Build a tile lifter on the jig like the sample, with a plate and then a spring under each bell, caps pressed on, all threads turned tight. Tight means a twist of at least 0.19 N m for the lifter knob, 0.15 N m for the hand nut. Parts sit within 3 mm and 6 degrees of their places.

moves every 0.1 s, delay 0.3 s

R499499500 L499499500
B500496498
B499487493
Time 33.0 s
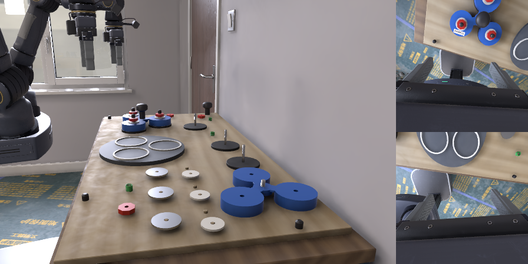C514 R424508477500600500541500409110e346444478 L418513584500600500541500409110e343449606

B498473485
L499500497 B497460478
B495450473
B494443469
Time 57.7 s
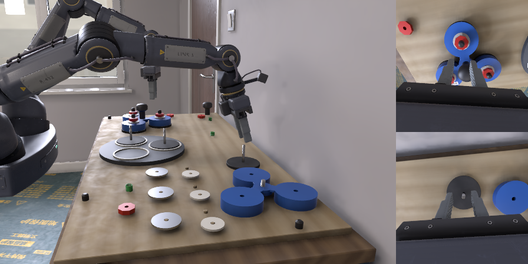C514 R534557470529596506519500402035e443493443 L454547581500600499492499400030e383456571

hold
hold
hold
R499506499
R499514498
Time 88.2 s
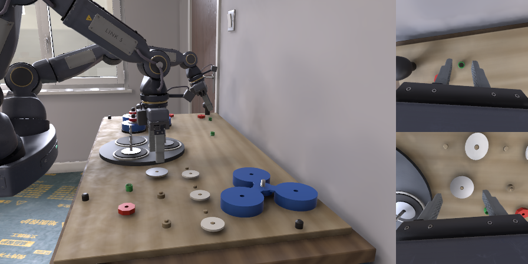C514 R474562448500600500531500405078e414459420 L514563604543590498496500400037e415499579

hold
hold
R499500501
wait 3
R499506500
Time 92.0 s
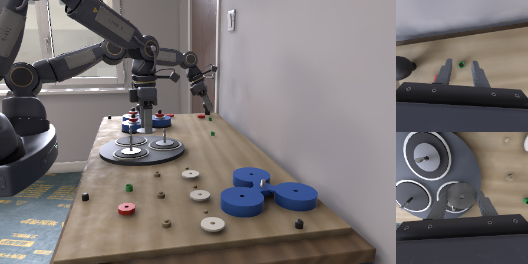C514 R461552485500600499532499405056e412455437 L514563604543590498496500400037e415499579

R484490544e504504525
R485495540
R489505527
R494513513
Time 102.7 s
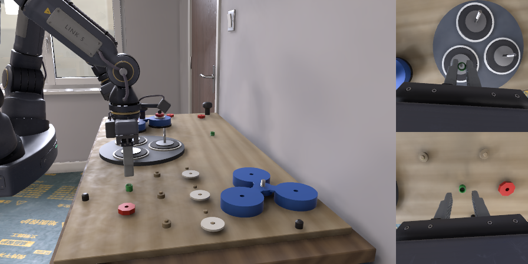C514 R460564426500600500524500403037e402454413 L445553512543590497493500400015e370444536

L499504500
L499506500
L498512501
L498518501
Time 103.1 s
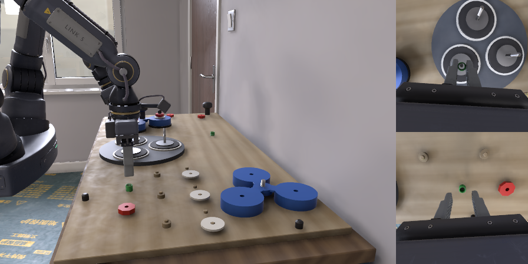C514 R460564426500600500524500403037e402454413 L445556513543590497493500400015e372444534

L499521501
L499521500
L499514500
L499506501500500500517
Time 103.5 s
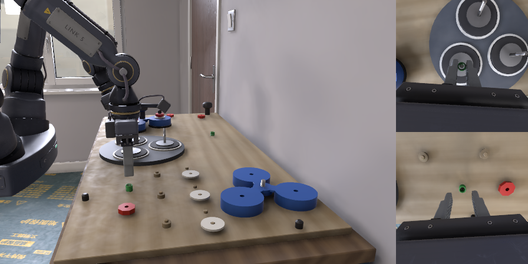C514 R460564426500600500524500403037e402454413 L445562512543590497493500400015e376447528

hold
L499500501
hold
hold
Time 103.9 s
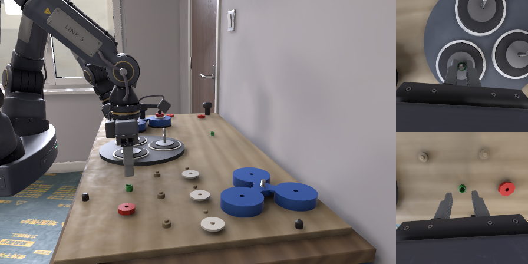C514 R460564426500600500524500403037e402454413 L445568513543590497493500400015e379448525

hold
hold
hold
R498506500
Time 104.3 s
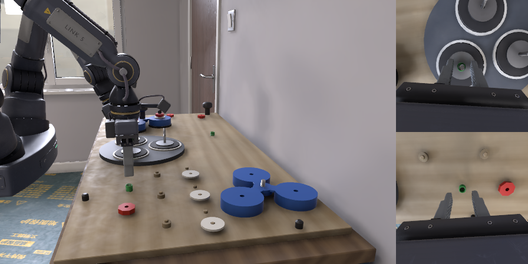C514 R460564426500600500524500403037e402454413 L445568512543590497493500400032e379448525

R498513500
R499518500
R499518500
R498515500
R498511501500500500463
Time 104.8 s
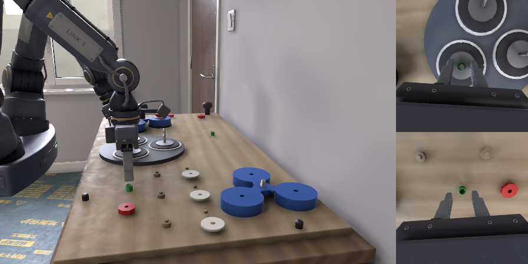C514 R460570426500600500524500403037e405456413 L445568512543590497493500400032e379448525

R499507501
R499504501
hold
hold
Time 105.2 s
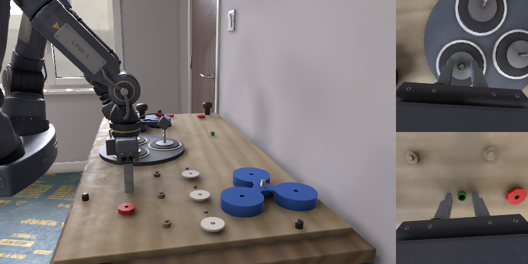C514 R460575426500600500524500403037e409458413 L445568512543590497493500400032e379448525

hold
hold
hold
hold
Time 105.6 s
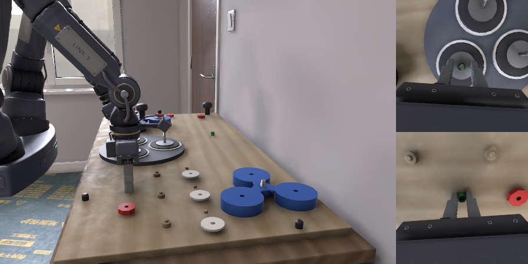C514 R460575426500600500524500403016e409458413 L445568512543590497493500400032e379448525

R499489504 L499488501
R498478510 L500476501
R495473524 L505464503
R493473537 L513459507500500501505
R492474545 L528471514500500503500
R491476548500500500500 L542489520500500505500
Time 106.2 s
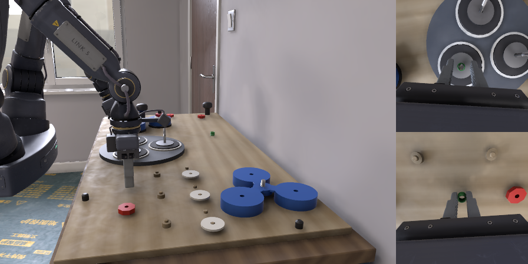C514 R459568431500600500524500403016e405455415 L446559513543590497493500400032e374445533

R491476551 L550500523500500505500
R491477550 L549504523500501505500
R491477550 L547505523501501505500
R491477549 L548505523501500504500
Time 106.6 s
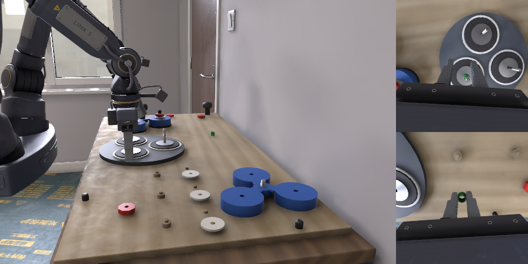C514 R456557451500600500524500403016e401451421 L463552521537593497494500400037e382449543

R491480548 L549505522500499504500
R492485546 L550505523500500505500
R494499533 L550504523500500504500
R496511518 L549504522501500504500
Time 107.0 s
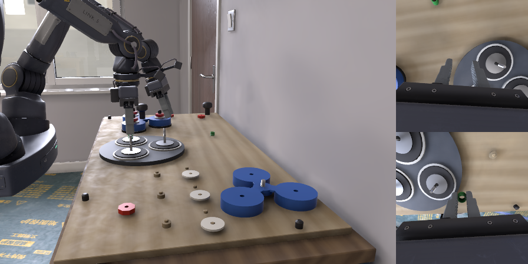C514 R453549470500600500524500403016e402450427 L481554529531595498493500400037e399460547

R497511507 L543504519501500503500
R499504501 L536505516500500502500
L529508514500500502500
L519515509
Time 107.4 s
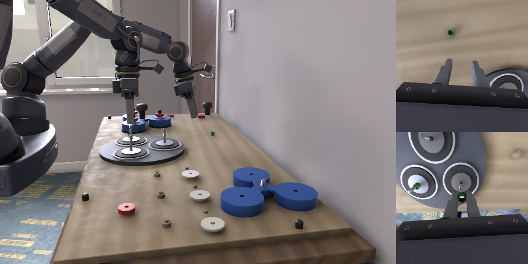C514 R451549482500600500524500403016e405451433 L502556539523597498493500400037e415479548

L511517505500499500500
L504508502
hold
hold
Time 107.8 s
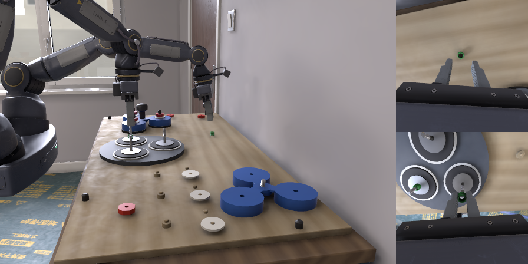C514 R451550482500600500524500403016e405451433 L513562544519598498493500400037e424496547

hold
R499500500 L499499500
hold
hold
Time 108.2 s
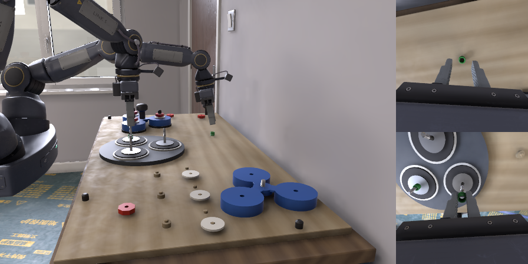C514 R451550482500600500524500403016e405451433 L514563544520598498494500400037e424497547

R499500499 L499499499
hold
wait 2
R498503500
R498507500
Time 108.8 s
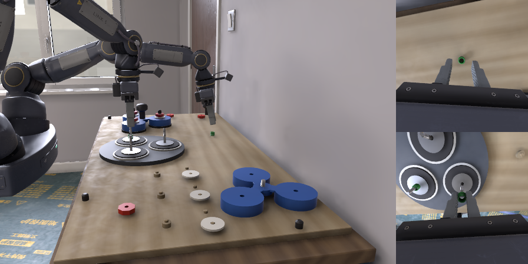C514 R451550482500600500524500403016e405451433 L514563544520598498494500400037e424497547

R498510500
R498510500
R498508500
R499507500
R499506500
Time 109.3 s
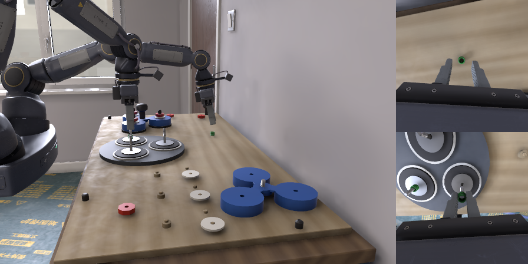C514 R450554482500600500524500403016e407452433 L514563544520598498494500400037e424497547

R499505500
R499504500
R499506500
R499512500
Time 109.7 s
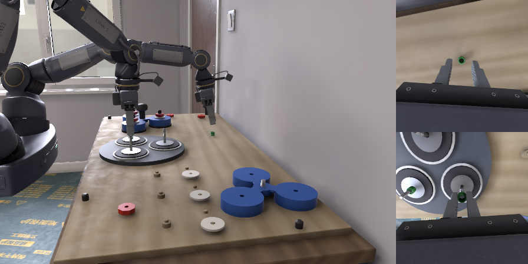C514 R450557482500600500524500403016e408452434 L514563544520598498494500400037e424497547

R499518500
R499521500
R499520500
R499514500
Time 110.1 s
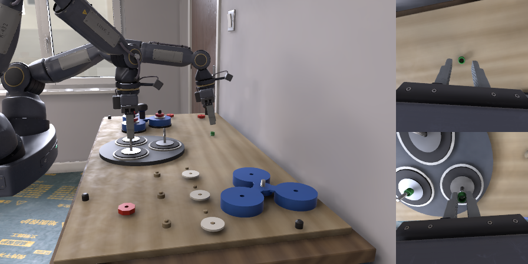C514 R450562482500600500524500403016e411454436 L514563544520598498494500400037e424497547

R499506500500499499516
hold
R499500500500500500500
hold
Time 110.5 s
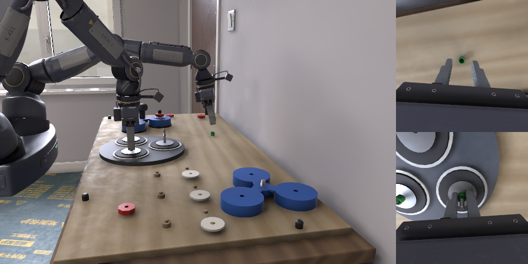C514 R450569482500600500524500403016e414456438 L514563544520598498494500400037e424497547

hold
hold
hold
hold
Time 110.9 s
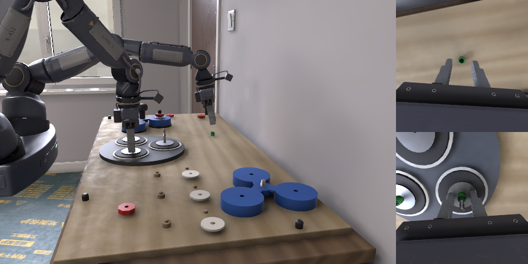C514 R450569482500600500524500403032e414456438 L514563544520598498494500400037e424497547

hold
L498506500
L498513500
L498518500
L499518500
L499516500
L499511500500500500463
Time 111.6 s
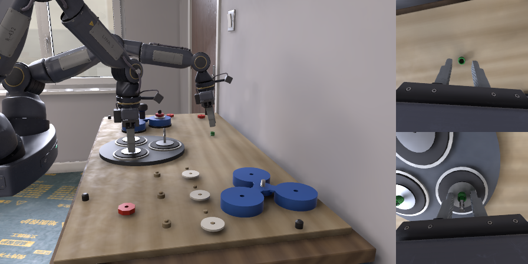C514 R450569482500600500524500403032e414456438 L514567544520598498494500400037e425498547

L498507500
L498503500
L499501501
hold
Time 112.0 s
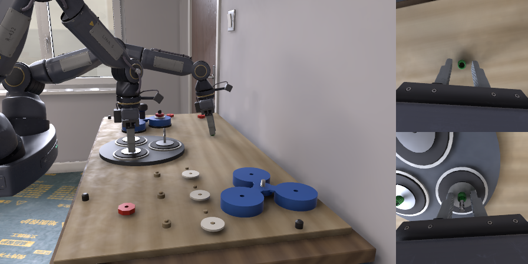C514 R450569482500600500524500403032e414456438 L514574544520598498493500400037e425500547

L498500500
hold
hold
hold
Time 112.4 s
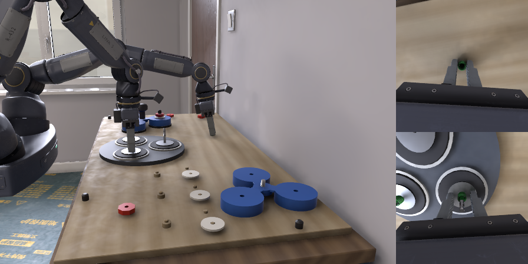C514 R450569482500600500524500403032e414456438 L514574544520598498494500400016e425501547

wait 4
R499489500 L495490497
R499477499 L491479493
R500464498e485492486 L483472483
R505458496500500499503 L474472473501501500500
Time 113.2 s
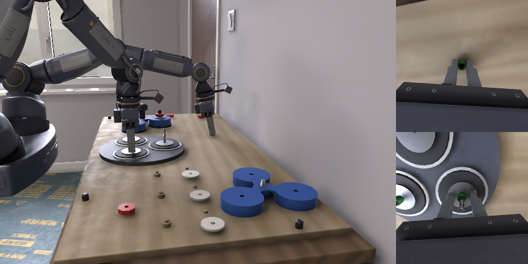C514 R451566482500600500524500403032e413455438 L513572543520598498494500400016e425499547

R519467486500500498500 L468473467
R533480476501500496500 L465475465
R542491470501500495500 L464477463
R544497468501500495500 L463476462
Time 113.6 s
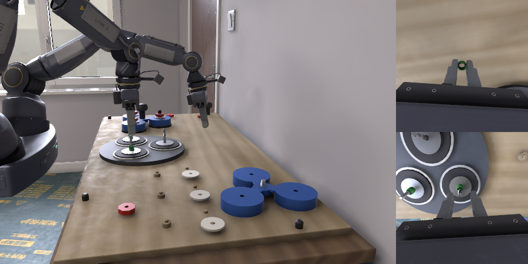C514 R454552479502600500525500403032e406452431 L504562533520598499493501400016e417482544

R544500469501500495500 L463475463
R544500469501500495500 L464477465
R543500469501500495500 L465480466499501501500
R544500468501500494500 L467484467
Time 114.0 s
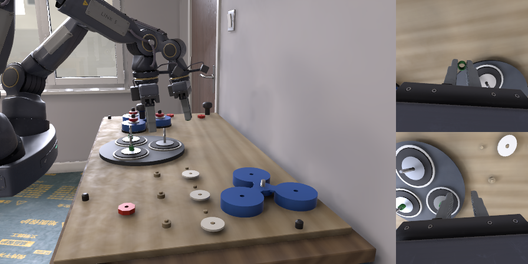C514 R473550466508600502525500403035e410455427 L488552517520598499493500400016e406466538

R543500470501500494500 L477499476
R545500469501500494500 L486511486500500500500
R544500470501500495500 L494512496
R543499470501500495500
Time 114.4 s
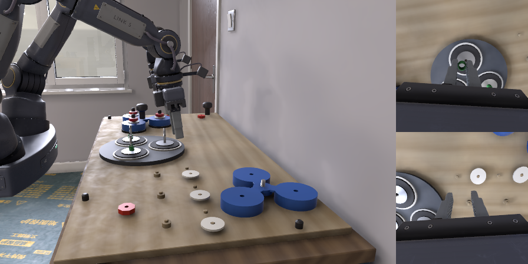C514 R495550450517599504525500403035e416460424 L475547503519598498492500400016e397459534

R543498469501501494500
R543499469501501494500
R543499470501500494500 L499499500
R544500470501500494500
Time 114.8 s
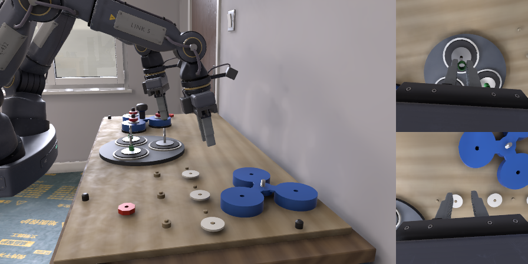C514 R512550438523597506524500403035e425470421 L474549502520598498492500400016e398459533

R541502472501500495500
R537505474501500495500
R526512482
R513516491500500497500
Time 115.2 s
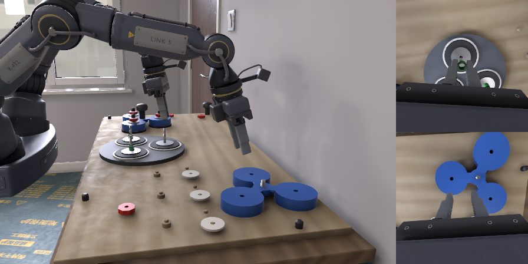C514 R533552424530595508525500403035e435485419 L474549502520598498492500400016e398459533

R504510497
hold
R499499501
hold
